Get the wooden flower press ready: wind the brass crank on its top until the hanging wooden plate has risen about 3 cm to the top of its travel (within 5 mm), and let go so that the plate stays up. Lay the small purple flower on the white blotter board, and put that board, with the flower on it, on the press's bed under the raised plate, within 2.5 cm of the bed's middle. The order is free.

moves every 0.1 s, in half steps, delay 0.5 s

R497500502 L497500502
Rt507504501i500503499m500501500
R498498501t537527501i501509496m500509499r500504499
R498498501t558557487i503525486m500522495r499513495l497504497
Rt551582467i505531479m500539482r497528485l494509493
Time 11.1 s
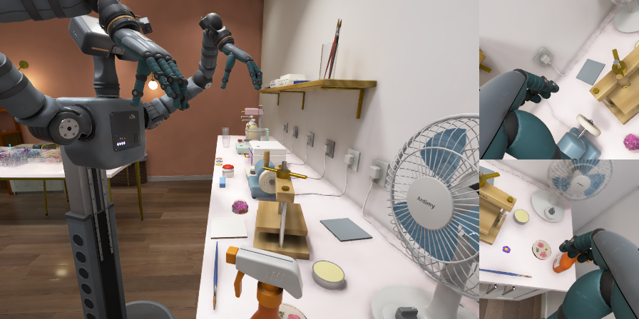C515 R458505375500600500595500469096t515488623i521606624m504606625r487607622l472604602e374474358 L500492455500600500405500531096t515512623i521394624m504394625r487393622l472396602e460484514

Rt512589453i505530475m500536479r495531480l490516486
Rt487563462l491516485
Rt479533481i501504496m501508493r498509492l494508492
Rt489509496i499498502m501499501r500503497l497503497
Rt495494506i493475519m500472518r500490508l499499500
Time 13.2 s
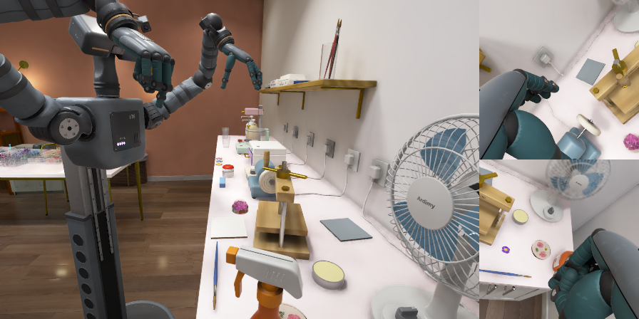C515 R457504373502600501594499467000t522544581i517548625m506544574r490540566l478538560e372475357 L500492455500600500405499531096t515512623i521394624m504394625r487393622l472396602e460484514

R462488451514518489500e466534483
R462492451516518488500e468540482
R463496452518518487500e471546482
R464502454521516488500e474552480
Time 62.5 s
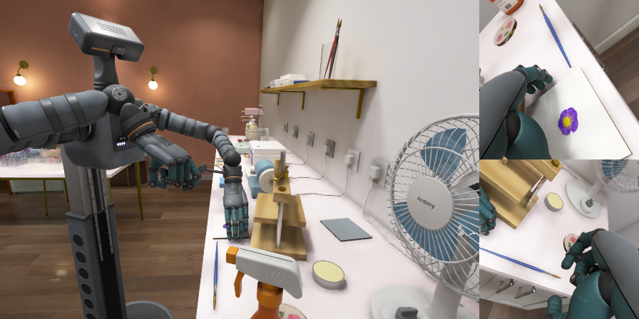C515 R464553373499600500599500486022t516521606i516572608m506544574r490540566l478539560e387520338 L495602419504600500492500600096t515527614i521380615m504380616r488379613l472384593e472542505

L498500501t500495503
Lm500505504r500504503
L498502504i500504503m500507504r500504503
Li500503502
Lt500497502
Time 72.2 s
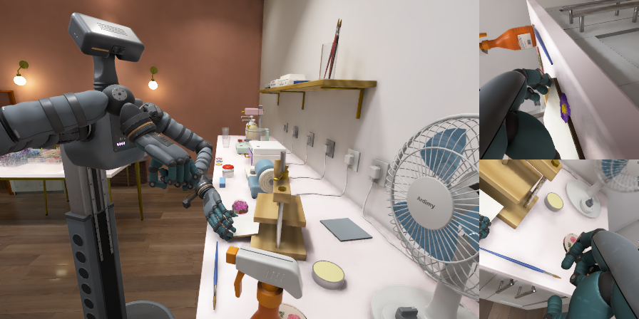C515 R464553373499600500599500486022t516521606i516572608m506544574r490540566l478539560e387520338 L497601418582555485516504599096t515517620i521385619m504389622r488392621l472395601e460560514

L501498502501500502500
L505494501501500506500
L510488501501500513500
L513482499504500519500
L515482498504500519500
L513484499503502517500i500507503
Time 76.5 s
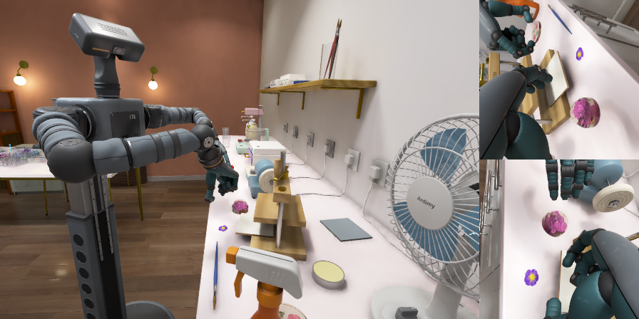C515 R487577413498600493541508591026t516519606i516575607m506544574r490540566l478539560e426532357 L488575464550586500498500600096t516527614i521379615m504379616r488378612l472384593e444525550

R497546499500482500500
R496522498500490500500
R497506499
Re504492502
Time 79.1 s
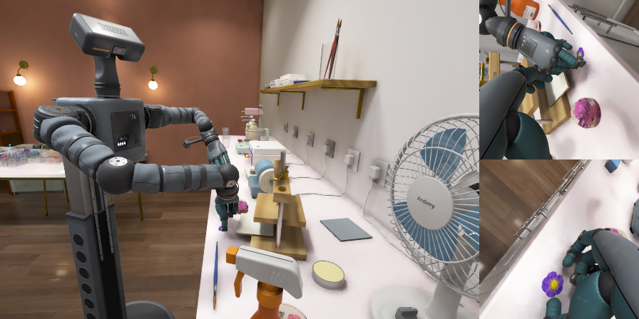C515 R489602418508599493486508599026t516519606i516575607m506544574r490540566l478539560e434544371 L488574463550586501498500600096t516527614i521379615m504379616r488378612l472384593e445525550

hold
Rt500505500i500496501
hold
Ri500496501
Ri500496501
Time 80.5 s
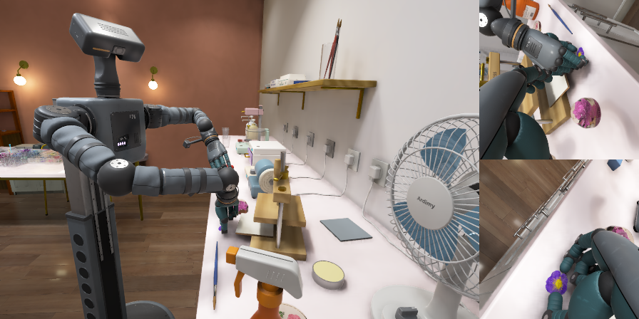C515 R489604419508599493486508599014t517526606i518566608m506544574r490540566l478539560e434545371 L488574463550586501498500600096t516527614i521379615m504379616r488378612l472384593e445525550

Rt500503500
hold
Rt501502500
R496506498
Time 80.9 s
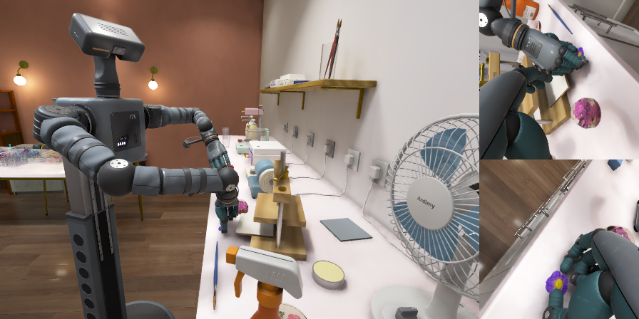C515 R489605418508599493486508599012t517529606i517567607m506544574r490540566l478539560e434545371 L488574463550586501498500600096t516527614i521379615m504379616r488378612l472384593e445525550

Rt500502500
R496504498t500502501
Rt500499500i500499500r500500499l501500499
Rt501500500i500497500m500500497r500500497l501500498
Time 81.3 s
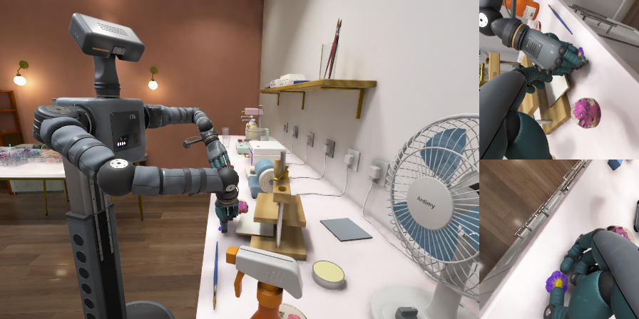C515 R489605418508599493486508599009t517531606i517567607m506544574r490540566l478539560e434545371 L488574463550586501498500600096t516527614i521379615m504379616r488378612l472384593e445525550

R496506498l501500497
Ri500497500m500500497r500500497
Rt500501500m500500497r500500497l500500498
Rm500500497r500500497l500500498
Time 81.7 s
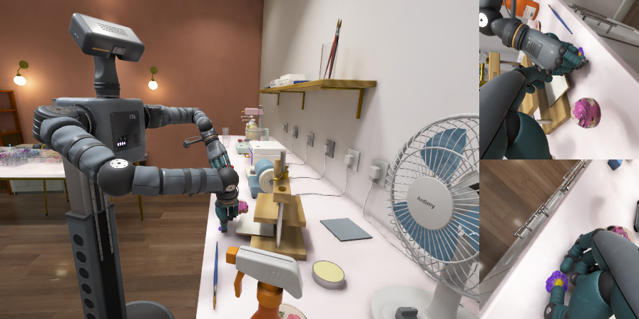C515 R489605418508599493486508599008t517533606i517567607m506544574r490540566l478539560e434545371 L488574463550586501498500600096t516527614i521379615m504379616r488378612l472384593e445525550

Rt500502500i500499500m500500497l500500498
Rm500500497r500501498l500501498
Rt500502500i500498500
Rt500502500i500498500m500500498r500501498l500501498
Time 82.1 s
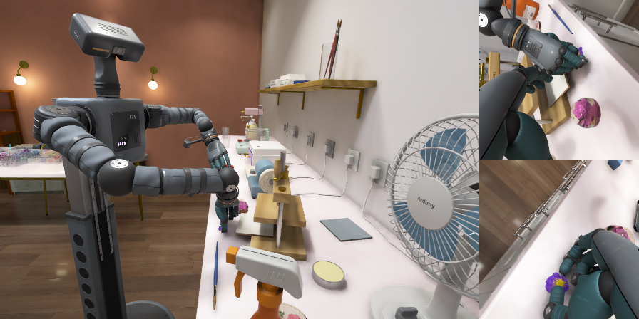C515 R490605418508599493486508599007t518532605i518564607m506544570r490540562l479540556e434545371 L488574463550586501498500600096t516527614i521379615m504379616r488378612l472384593e445525550

Rt500502500i500498500r500501498
Rt500502500i500498500m500501498
Rr500501499
Rt500502500
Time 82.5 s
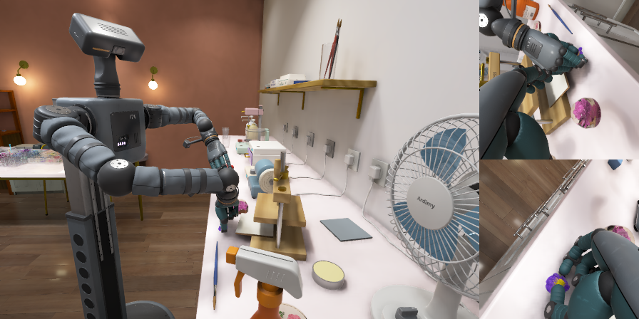C515 R490605418508599493486508599005t518534605i518563606m506544566r490540560l478540554e434545371 L488574463550586501498500600096t516527614i521379615m504379616r488378612l472384593e445525550

Ri500499500
hold
Rt500502500i500499500
R496506500
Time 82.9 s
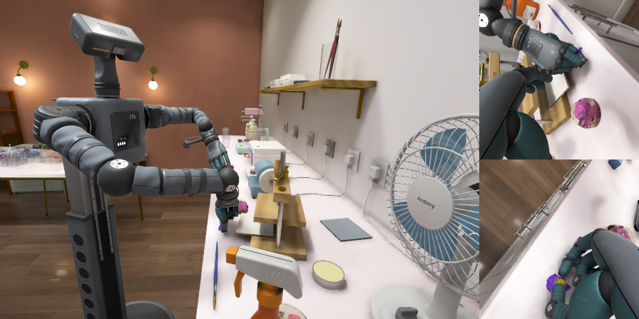C515 R490605418508599493487508599002t518535604i518560606m506545564r490541558l478541553e434545371 L488574463550586501498500600096t516527614i521379615m504379616r488378612l472384593e445525550

Rt500502501
hold
L497500499
hold
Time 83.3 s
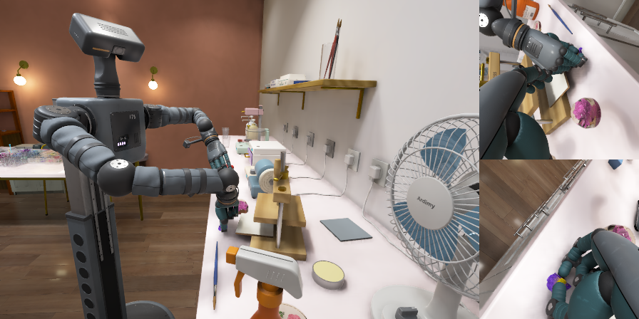C515 R490605418508599493487508599001t518536604i518560606m506545564r490542558l478541553e434545371 L488574463550586501498500600096t516527614i521379615m504379616r488378612l472384593e445525550

R495504499i500499500
R496504498
R496504498
R495504496i500499500
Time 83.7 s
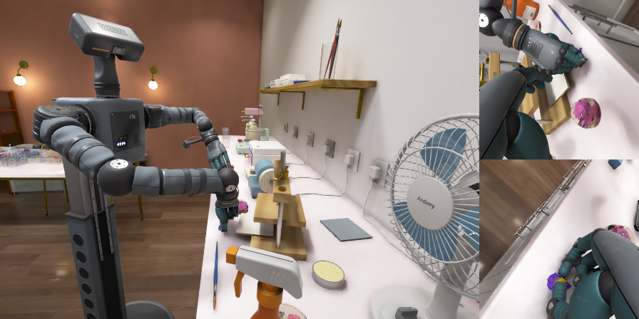C515 R490605418508599493487508599000t517537604i518559606m506545564r490542558l478541553e434545372 L488574463550586501498500600096t516527614i521379615m504379616r488378612l472384593e445525550

hold
R497504495t500501501
R496504493i500499500
R496502493i500498500r500501499
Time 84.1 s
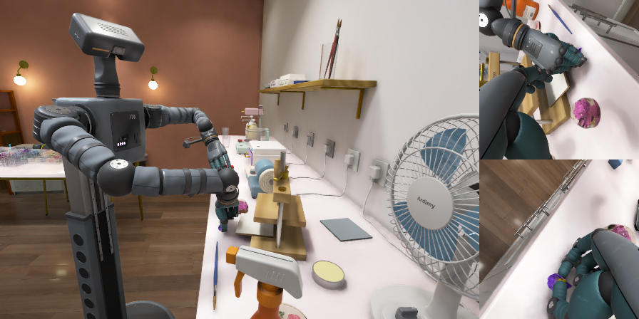C515 R490605418508599493487508599000t517538604i518559606m506545564r490542558l478541553e434545371 L488574463550586501498500600096t516527614i521379615m504379616r488378612l472384593e445525550

hold
Rl500501499
hold
hold
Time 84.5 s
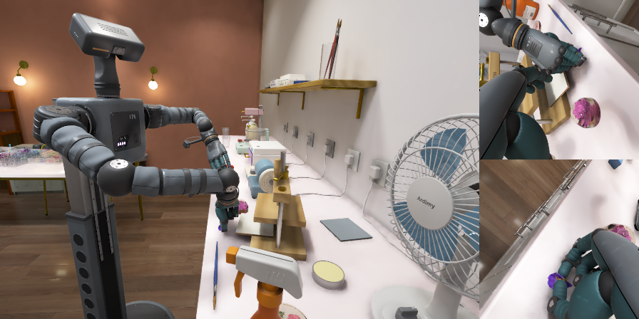C515 R490605417508599493486508599000t517540604i518559606m506545564r490542558l478541553e434545371 L488574463550586501498500600096t516527614i521379615m504379616r488378612l472384593e445525550

R496500498
R497500495
R497498495t500501500i500497499
R497492495
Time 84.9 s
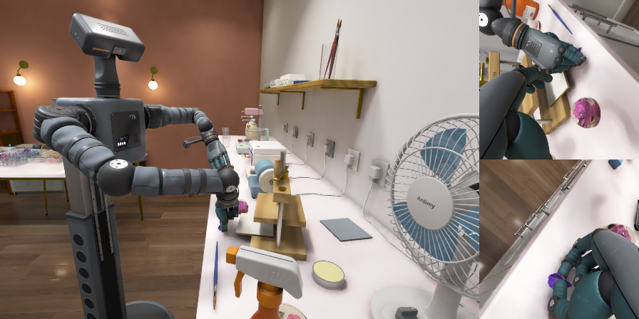C515 R490605417508599493486508599000t517540604i518558606m506545564r490543557l478541552e434545371 L488574463550586501498500600096t516527614i521379615m504379616r488378612l472384593e445525550

R496480498t501501500
R497470499t501502500
R499470503500498496500
R503476501500498488500
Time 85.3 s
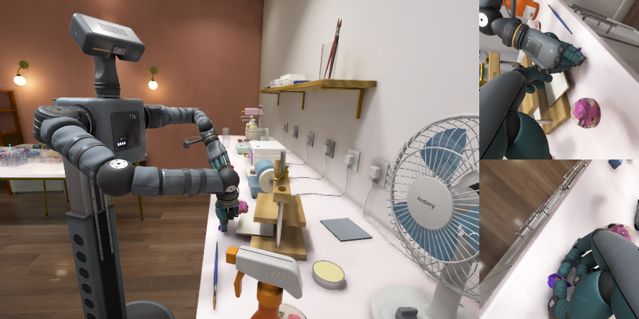C515 R490605417508599493486508599000t517540604i518558607m506545564r490543557l478542552e434545371 L488574463550586501498500600096t516527614i521379615m504379616r488378612l472384593e445525550

R507480500503500477500
R512482500505500469500
R513482502505498465500t500502499
R514484501504498463500
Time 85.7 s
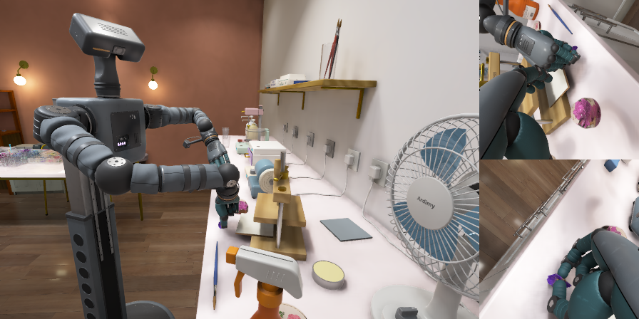C515 R490600416508599493486509599000t518539605i519558607m506545564r490543557l478542552e434544370 L488574463550586501498500600096t516527614i521379615m504379616r488378612l472384593e445525550

R519488500504500463500
R522490498504500463500
R526494496504498463500e483510487
R529500494504498463500
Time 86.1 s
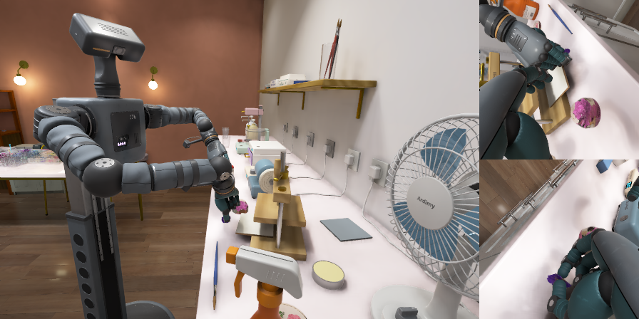C515 R494595417530595495487509599000t518539605i519558607m506545564r490543557l478542552e429543364 L488574463550586501498500600096t516527614i521379615m504379616r488378612l472384593e445525550

R529504494504498467500
R527502495503498473500
R522504494500500481500
R517504497501500490500
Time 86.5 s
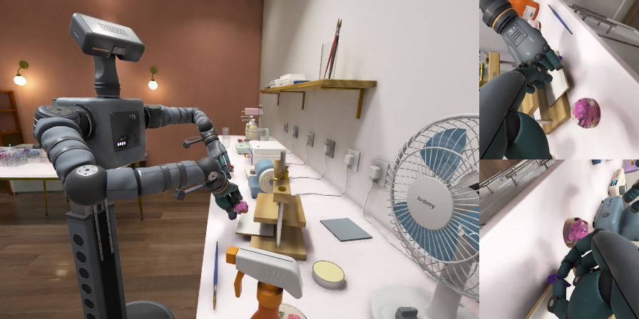C515 R499593417553585497489510599000t518540605i519558607m506545564r490543557l478542552e425545360 L488574463550586501498500600096t516527614i521379615m504379616r488378612l472384593e445525550

R515504498501500495500
R514506496
R508504498
hold
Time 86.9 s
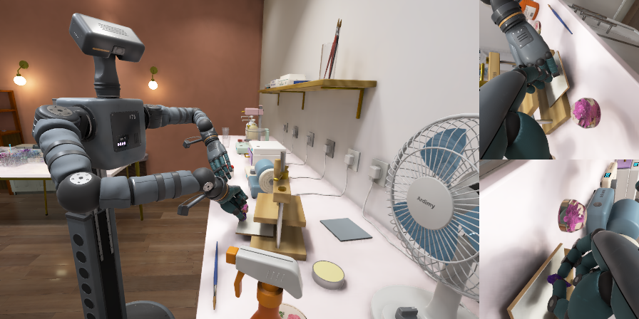C515 R507593416571571499490511599000t518540605i519558607m506545564r490543557l478542552e422549359 L488574463550586501498500600096t516527614i521379615m504379616r488378612l472384593e445525550

hold
hold
hold
R499500498
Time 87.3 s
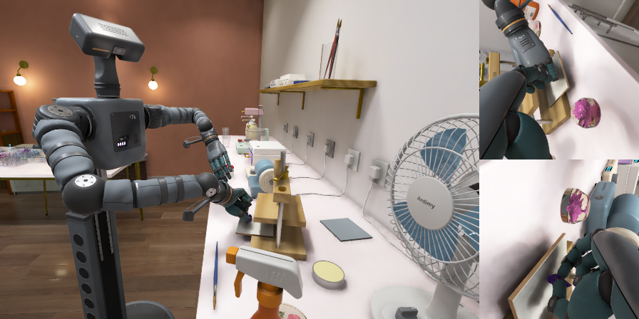C515 R511594416573568500491510599000t518540605i519558607m506545564r490543557l478542552e423551361 L488574463550586501498500600096t516527614i521379615m504379616r488378612l472384593e445525550

Rt500501500i500499500
R499500498t500499500i500501500
R499498498
R499498498t500498500i500502500
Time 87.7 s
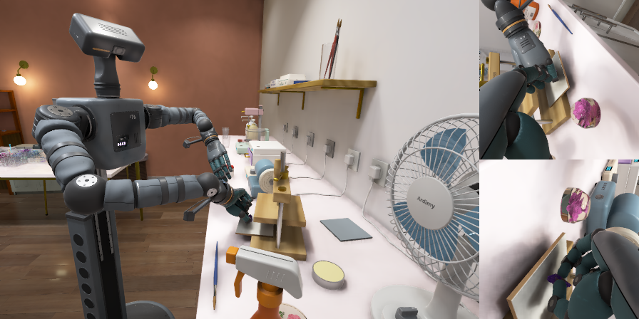C515 R511594416573568500491510599000t518540605i519558607m506545564r490543557l478542552e423551361 L488574463550586501498500600096t516527614i521379615m504379616r488378612l472384593e445525550

Rt500497500i500503500
R497496499t500493500i499505500m500500501r500500501l500500501
Rt500489501i499510500m500499505r500500503l500498503
Rt499488502i498510501m500499507r500500504l500499503
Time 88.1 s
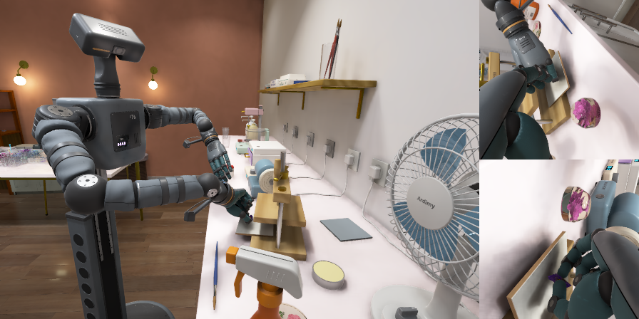C515 R512594415573568500491510599000t517539605i518559607m506545564r490543557l478542552e423551361 L488574463550586501498500600096t516527614i521379615m504379616r488378612l472384593e445525550

R495498499t499491502m500499507r499500504l501498505
R484488500t499494500m500500505r500497504l500500503
R472476503i500501500m500500503r500497504
R464470503m500500502r500498503l500500502
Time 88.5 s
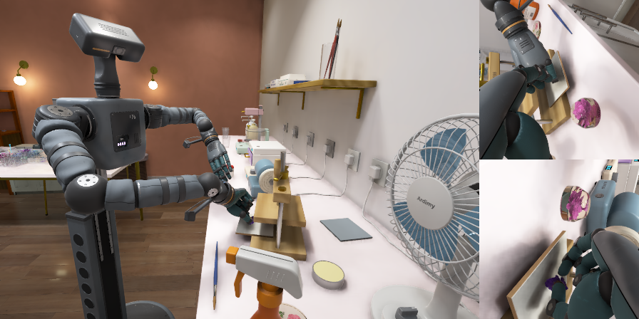C515 R512594416573568500491510599005t517534605i518563607m506545565r490543557l478542552e423551361 L488574463550586501498500600096t516527614i521379615m504379616r488378612l472384593e445525550

R463472496501502502500r500500502
R460470484503510510500
R456468473506518515500r500500501
R451466464510522517500r500500501
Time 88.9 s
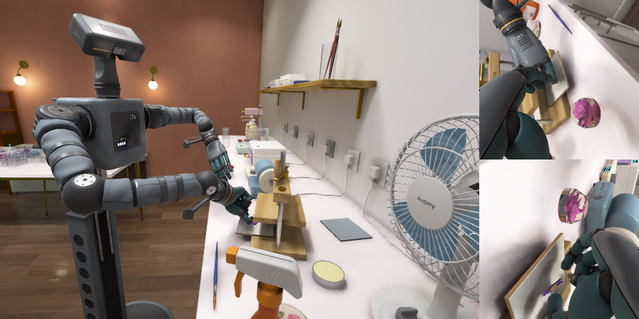C515 R510592416573568500491510599020t516523607i517571608m506544573r490541563l478540557e423550360 L488575463550586501498500600096t516527614i521379615m504379616r488378612l472384593e445525550

R448464459511524519500l501499501
R445462458512526521500e462468467
R445462458510526522500
R447464457510524522500
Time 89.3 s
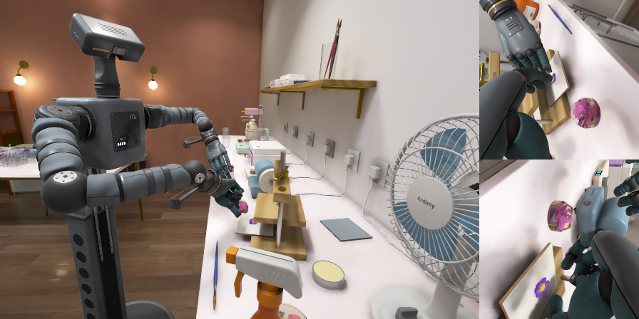C515 R500585413568573496498507600020t516522606i517572608m506544574r490540565l478540559e416546353 L488574463550586501498500600096t516527614i521379615m504379616r488378612l472384593e445525550

R451466460511522519500
R462472467508518514500
R472482477504514511500
R484492489
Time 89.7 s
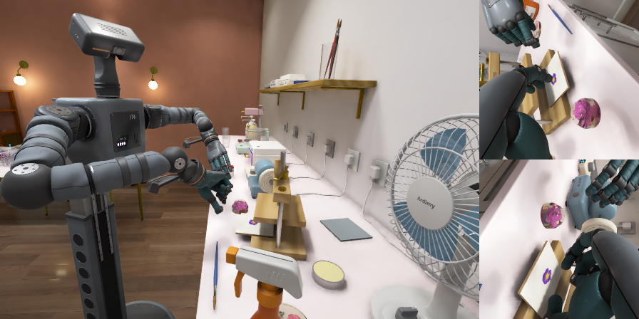C515 R488577403555583491517500599020t516522606i517572608m506544574r490540566l479539560e407539345 L487574463550586501498500600096t516527614i521379615m504379616r488378612l472384593e445525550

R495498499501502502500
hold
hold
hold
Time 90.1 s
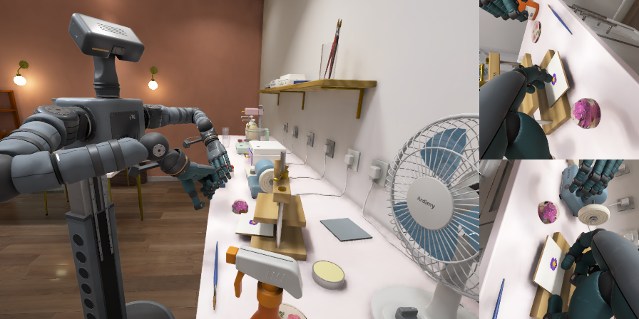C515 R480572396545589489530496595020t516522606i517572608m506544574r490540566l479539560e400536341 L487574463550586501498500600096t516527614i521379615m504379616r488378612l472384593e445525550

hold
hold
hold
hold
R494494490501508502500 L494504478499504498500
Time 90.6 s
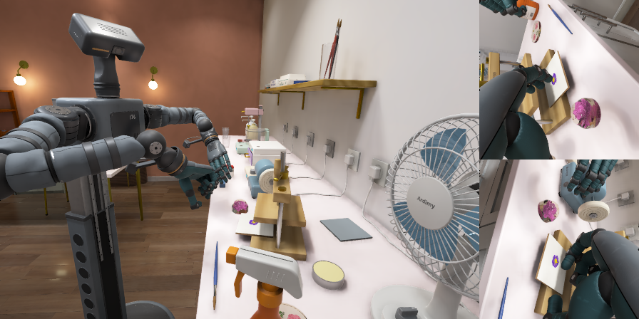C515 R479571395543590489532496595020t516522606i517572608m506544574r490540566l479539560e398535341 L488574463550586501498500600096t516527614i521379615m504379616r488378612l472384593e445525550

R488488477503518505500 L491510454498510497500
R485484463507526508500 L487514435497514495500
R482480455508532509500 L485516423496516493500
R481480453508534509500 L485518416496516493500
R481480453508536509500 L485518416496516493500
R481478453508536509500 L484518419494518494500
R481478453508534509500 L485518420494518494500
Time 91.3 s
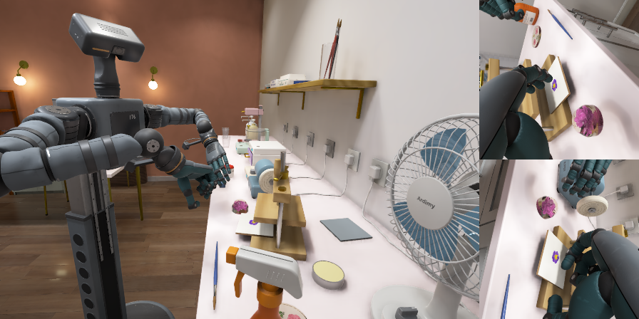C515 R477570392539591487540496591020t516522606i517572608m506544574r490540566l479539560e394533340 L487576456552586497503501600096t516527614i521379615m504379616r487378612l472384593e451528545

R482480455506534510500 L485518420495518491500e535524433
R482480455506536510500 L487518419495518491500e531520431
R483480452507536508500 L491520422494518494500
R483480452507534508500 L494522427494516494500
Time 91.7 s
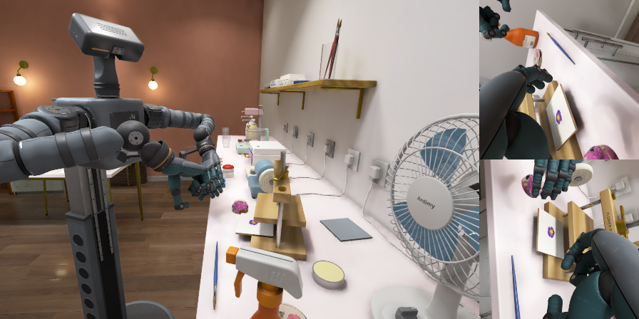C515 R474566382530594484561494579020t516522606i517572608m506544574r490540566l479539560e389531338 L484580440555583490514503599096t516527614i521379615m504379616r487378612l472384593e461533534

R482478455506534510500 L503524442494514494500
R482480457506532510500 L513528460497512495500
R485484467505526509500 L520530472497510495500
R490488478503518505500 L525530476495510496500
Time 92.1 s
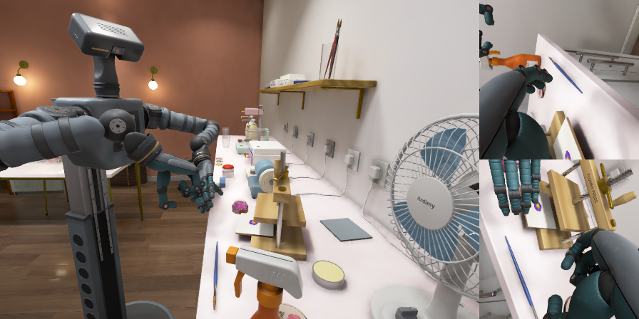C515 R469561370517597483582495556020t516522606i517572608m506544574r490540566l479539560e381527337 L481584418557579477530506595096t516527614i521379615m504379616r488378612l472384593e470540516

R494494490501510502500 L526530480496510498500
L521522485496508498500
L510512494
hold
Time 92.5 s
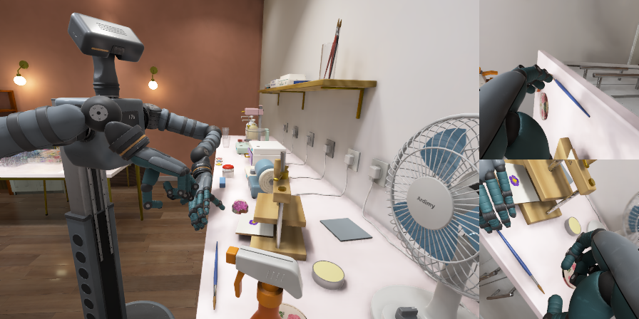C515 R465557359506599485594499534020t516522606i517572608m506544574r490540566l479539560e378525337 L483590405557576470539507592096t516527614i521379615m504379616r488378612l472384593e471543506

hold
hold
L499500503
hold
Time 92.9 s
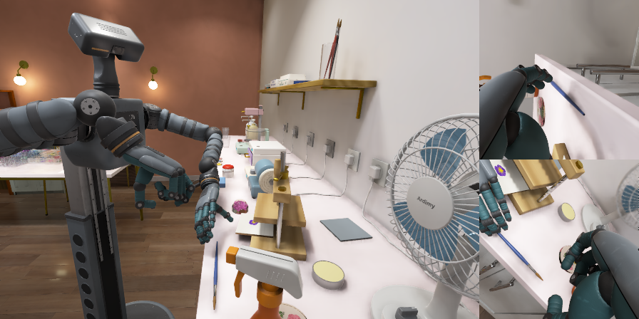C515 R464556357504599486596500527020t516522606i517572608m506544574r490540566l479539560e378525337 L488596401556575464545508589096t516527614i521379615m504379616r487378612l472384593e472543503

R500498504
hold
R500498504
hold
hold
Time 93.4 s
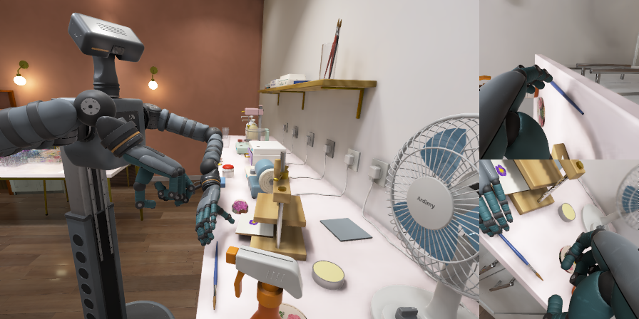C515 R464556357504599486596500528020t516522606i517572608m506544574r490540566l479539560e378525337 L489596401556574464545508589096t516527614i521379615m504379616r487378612l472384593e472543503

hold
L507498500
L518498499
L520496498
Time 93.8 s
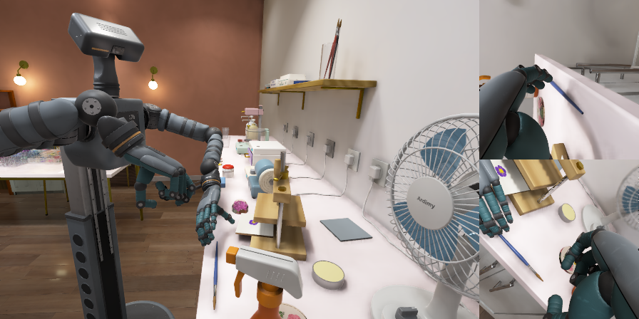C515 R464556357504599486596500528020t516522606i517572608m506544574r490540566l479539560e378525337 L489596401556574464545508589096t516527614i521379615m504379616r488378612l472384593e472543503

L518496499
L516498500
L514498501
L516496500
